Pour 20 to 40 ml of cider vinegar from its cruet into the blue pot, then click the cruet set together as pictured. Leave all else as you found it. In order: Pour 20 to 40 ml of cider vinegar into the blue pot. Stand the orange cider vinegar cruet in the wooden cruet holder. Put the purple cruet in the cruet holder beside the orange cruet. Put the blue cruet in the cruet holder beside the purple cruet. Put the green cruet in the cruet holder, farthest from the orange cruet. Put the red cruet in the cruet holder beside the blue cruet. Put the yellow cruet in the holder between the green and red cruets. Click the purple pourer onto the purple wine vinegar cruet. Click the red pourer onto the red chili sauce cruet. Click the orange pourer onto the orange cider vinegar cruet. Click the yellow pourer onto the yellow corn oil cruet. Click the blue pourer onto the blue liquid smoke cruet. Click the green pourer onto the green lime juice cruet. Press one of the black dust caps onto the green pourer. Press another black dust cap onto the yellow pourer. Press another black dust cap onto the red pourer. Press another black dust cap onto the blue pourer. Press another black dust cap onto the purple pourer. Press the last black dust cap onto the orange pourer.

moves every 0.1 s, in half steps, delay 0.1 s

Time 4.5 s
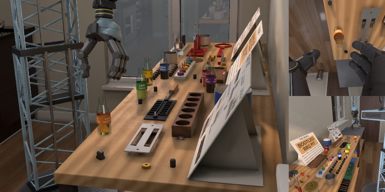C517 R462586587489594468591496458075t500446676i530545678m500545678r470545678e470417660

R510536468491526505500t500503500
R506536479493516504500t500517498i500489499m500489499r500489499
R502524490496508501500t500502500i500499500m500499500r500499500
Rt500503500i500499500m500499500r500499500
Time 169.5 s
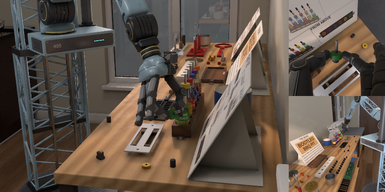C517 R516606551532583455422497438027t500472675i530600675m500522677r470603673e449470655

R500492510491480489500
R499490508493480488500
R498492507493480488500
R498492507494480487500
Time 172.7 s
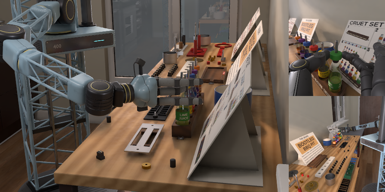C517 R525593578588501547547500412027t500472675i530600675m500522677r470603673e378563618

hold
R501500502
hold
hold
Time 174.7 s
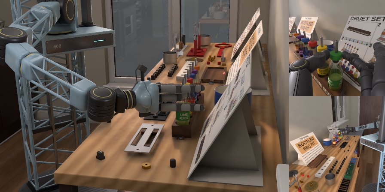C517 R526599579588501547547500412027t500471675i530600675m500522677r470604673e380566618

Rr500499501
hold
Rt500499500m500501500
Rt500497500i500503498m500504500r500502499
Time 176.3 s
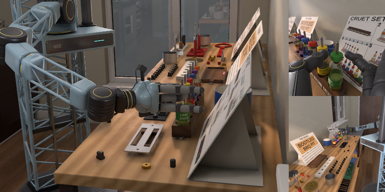C517 R526597579588501547547500412038t500468676i530621660m500529678r470620661e379563618

R501460502485502528500t500504500m500495500e483410496
R503466503479504538500t500504500m500496500
R503472503479504541500t500501500m500497499e500372500
R503480503476504543500t500505499i500501499m500492498r500503497e508380504
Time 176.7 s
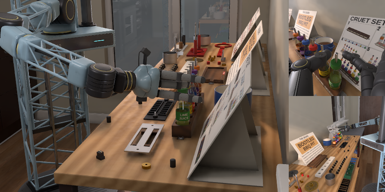C517 R526590579587523544545500411025t500474676i530621660m500523678r470619662e377542617

R501480502475504544500t500502500i500504496m500499500r500505495e516386507
R503476503473504546500i500504497m500497499r500505495e523386512
R504478505473504549500t500505499i500501499m500493498r500503498e536390515
R504480502473504549500t500501500i500504496m500499500r500506494e547392519
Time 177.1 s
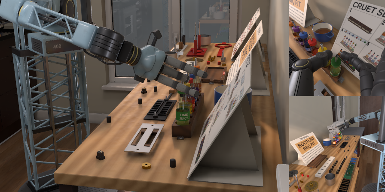C517 R526587579576555535543498410019t500477675i530622660m500519677r470618662e381520619

R505482503473502546500t500500501m500503502r500505496e562388524
R505482503475502544500t500498501r500505496e576380533
R507480505473502546500e590376543
R507480505471504550500e602382551
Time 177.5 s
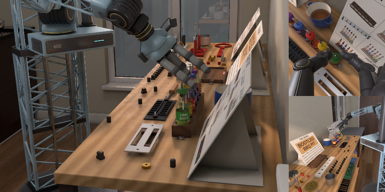C517 R527584579555581521542496409019t500477676i530624657m500520678r470625657e395497625

R508480506470504551500m500501500
R509478505470502551500
R507478505473502549500r500502498
R507484505476502543500
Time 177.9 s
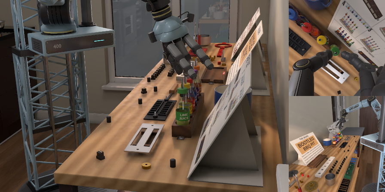C517 R527580580524597502542492410020t500477676i530625657m500521678r470623658e417479636

R504496505483500532500
R503506503488500520500
R500508500493500511500
R500504500498500504500
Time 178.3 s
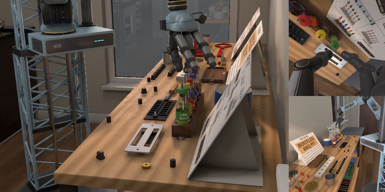C517 R527580580505599491543490410020t500477676i530625657m500521678r470623659e428476641

hold
hold
R501516502
R501532502t500502500m500498500r500502498e501518489
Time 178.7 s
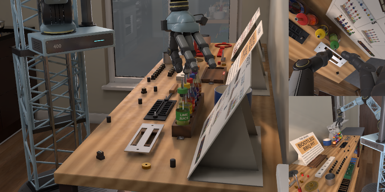C517 R528580580504599491543490410020t500477676i530625657m500521678r470623659e429476641

R503546500t500505500m500495500
R500546500m500495500
R500538500t500505500m500495500
R497530500t500505500m500494500
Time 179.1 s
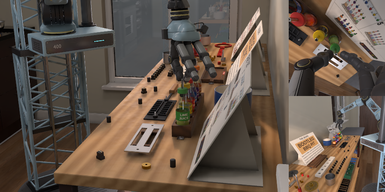C517 R528589580504600491544490410012t500481676i530625657m500517678r470622660e430480639

R500518500t500505500m500495500
Rt500505500m500494500
R501500502t500501500m500498499
Rt500511495i500497503m500481491r500501499
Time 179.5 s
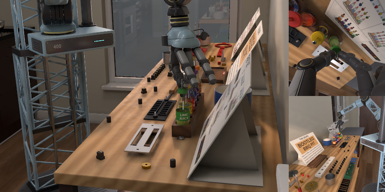C517 R528592580504600491543490410005t500485676i530625657m500513679r470622660e430481638

Rt500523488i500493506m500465479r500497502
Rt500531482i500493506m500455469r500494505
Ri500492506r500492506
R500506500505500503500t500531482i500492506m500457471r500494504
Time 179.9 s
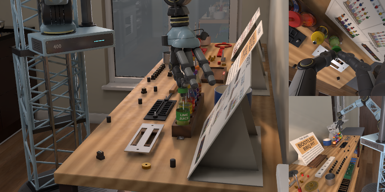C517 R528592580504600491543490410001t500486676i530618663m500510677r470614666e430481638

R502514499511500504500i500492506r500496503
R502524499511500504500i500492505r500499501
R500534500i500492505
R500534503i500492505
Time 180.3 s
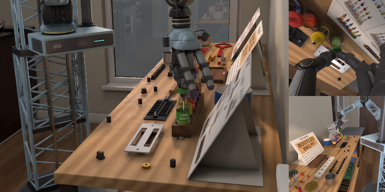C517 R528593580502600497544496410000t500486675i530609669m500510676r470608670e432485636

Rt500530483i500492505
R499532498i500492504r500499500
hold
hold
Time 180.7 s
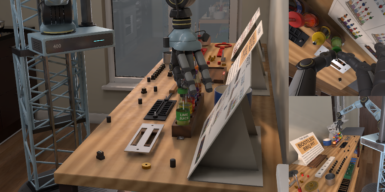C517 R528593580502600497544497410001t500486675i530599674m500510676r470607671e432486636

R499518498i500496502r500495503
R499502498r500493504e492500496
R500486500
R500470500
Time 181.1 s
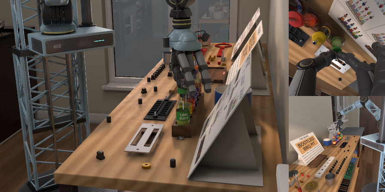C517 R528593580501600498544498410001t500486675i530595676m500509676r470602673e432486636

R500468500499500498500
R500480500r500498501
hold
hold
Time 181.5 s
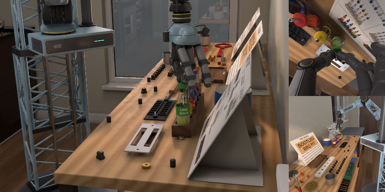C517 R528588580502600498544497410001t500485675i530594677m500509676r470600675e431484637

R500512500t500527486m500463478
R500522500t500512495m500483492
R500524500t500499500m500499500r500501500
R500514500m500500499
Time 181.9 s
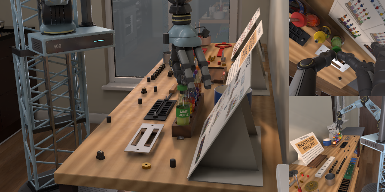C517 R528591580502600498544497410002t500485676i530594677m500510676r470599675e432485636

Rt500499500m500500499
Rm500500499r500499500
Rt500498500m500501500
Rt500494499i500507497m500506500r500506496
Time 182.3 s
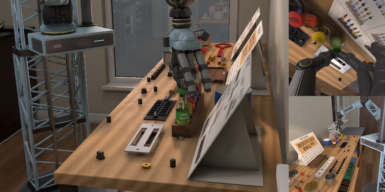C517 R528592580502600497544497410006t500483676i530594677m500512676r470599675e432485636

Rt500492499i500517491m500509501r500514491
Rt500495500i500523486r500516490
Ri500520487m500504501r500516489
Ri500512491r500513490
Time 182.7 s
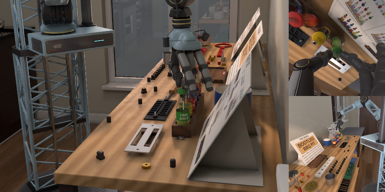C517 R528592580502600497544497410020t500477675i530613667m500520677r470613666e432485636

Ri500508493r500509493
hold
Rr500503498
hold
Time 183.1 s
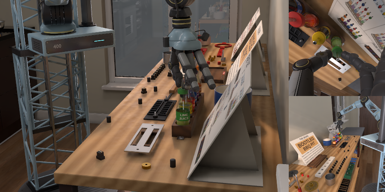C517 R528592580502600497544497410021t500477676i530620661m500521678r470624658e432485636

R500488500i500505496
R500470500t500499500m500501500r500501499
R498450494500502500500t500496500i500505496m500504500
R494440484502506499500i500502498e491486505
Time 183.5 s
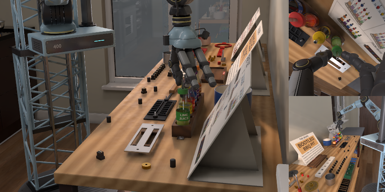C517 R528589580502600497544497410021t500476676i530623658m500521678r470623659e431483638

R490458459500512497500e491504495
R485490435501516494500i500501499
R481526414502522493500
R478548404501530492500i500503497
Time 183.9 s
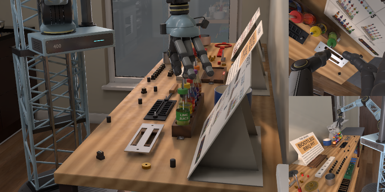C517 R526582571504600498535496407028t500473676i530623659m500525678r470623659e430487635

R476562403500534490500
R478568404498536488500
R478574404497538490500
R479576406497540490500e504578471
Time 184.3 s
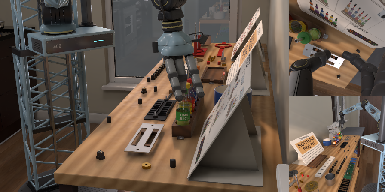C517 R521595551510599497512496401029t500473676i530622659m500525678r470623659e432501628

R479576409497538490500
R479576409495536488500
R481574412495530491500
R481570417495524494500
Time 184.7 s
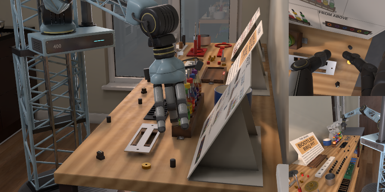C517 R517612530516598492483495402029t500473676i530622659m500525678r470623659e435519624

R485560437495518497500
R491548461495510497500
R497528481496504498500
hold
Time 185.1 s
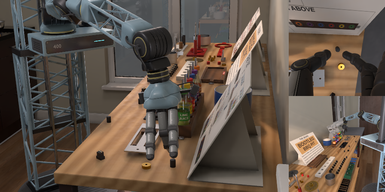C517 R515621521517598489475493403029t500473676i530622659m500525678r470623659e439532623

hold
hold
R503512500
R504526499t500502500i500502498m500499500
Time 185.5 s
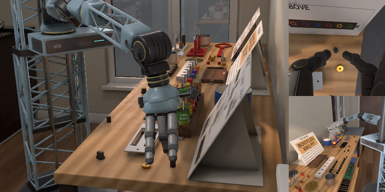C517 R515622520517598488475493403029t500473676i530622659m500525678r470623659e439533623

R506536501t500505500m500496500
R504532499
R502526499t500505500i500503497m500496500
R500524500t500505500m500496500
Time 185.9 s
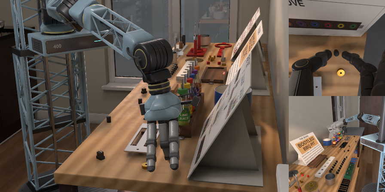C517 R516628520517598488475493403022t500477676i530621660m500522678r470623659e441538623

R500516500t500505500m500496500
Rt500505500m500496500
Rt500505500m500496500
Rt500501500m500499500
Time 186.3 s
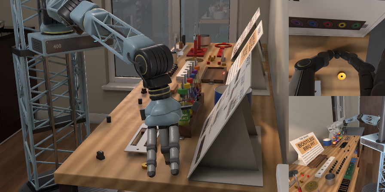C517 R516631520517598488475493403013t500481676i530621660m500518678r470623659e442539623

R498500501t500506497i500502498m500490496r500500499
R499486506t500511495i500499501m500481492r500496503
R501468514500498500500t500516493i500495504m500475488r500493506
R507446536500492500500i500493506r500493505e461426496
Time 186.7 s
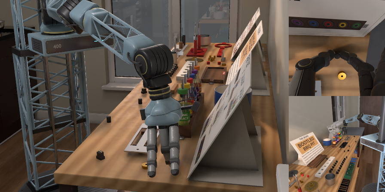C517 R516630521517598488475493403010t500483675i530619662m500516677r470617663e440535623

R513436559500488500500i500492506m500476489r500494504
R516424575500484500500i500493505r500495503
R518418584500478500500r500492505
R517416587503474500500i500499501r500492505
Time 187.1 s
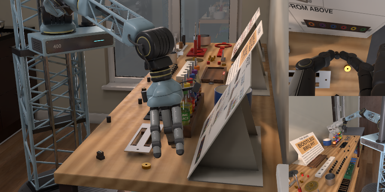C517 R518616533518598489484492402009t500484675i530608670m500516677r470610668e430513624

R516416588503474500500r500492505
R516416588503474500500e465418524
R518416591503472500500e468426524
R519418588503472500500e472432526
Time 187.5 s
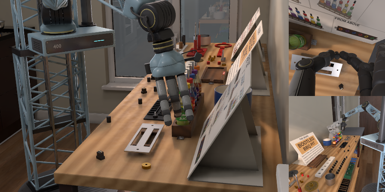C517 R522599551520598492502492400009t500484675i530608670m500516677r470602674e423495629

R519420588503474500500e477432529
R519422588501476502500e480436532
R519428588501478502500
R517448577503484500500
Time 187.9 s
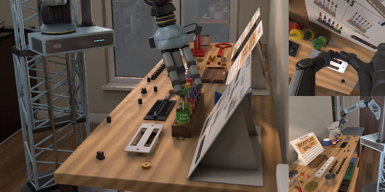C517 R525583569520598495520491402009t500484675i530608670m500516677r470601674e419481636

R514470561503490500500
R507500536503494500500
R504520517
R501524504
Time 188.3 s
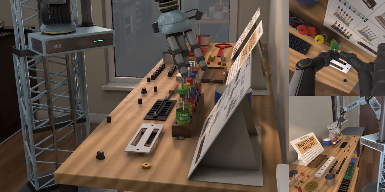C517 R527579580520598498526492404009t500484675i530608670m500516677r470601674e418477638

hold
hold
hold
R505504496
